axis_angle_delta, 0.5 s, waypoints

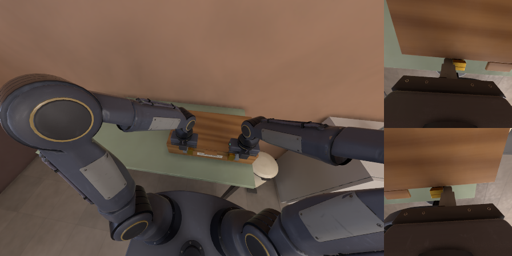R 340 -157 93, 0 0 -100, 0 -100 0, 0. L 341 90 93, 0 1 -100, 0 -100 -1, 0. Base. Camera 47 12 651, 61 9 -79, 15 -99 0

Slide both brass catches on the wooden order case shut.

right position: 0.0 0.0 0.0; rotation: 0.93 -0.27 0.26 0.2; gripper: 0.0
left position: 0.0 0.0 0.0; rotation: -0.62 -0.16 -0.77 0.2
base: 0.0 0.0 0.0
